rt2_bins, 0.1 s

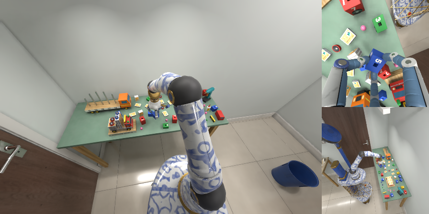R 506 226 116, 1 0 -100, -69 72 0, 39, tips 0 -24 144, 27 12 145, -27 12 145. Base. Camera 18 156 750, 66 4 -75, 6 -100 0

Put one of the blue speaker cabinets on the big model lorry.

0 128 128 135 128 128 128 211 128 128 128 128 128 128 128 129 128 128 128 128
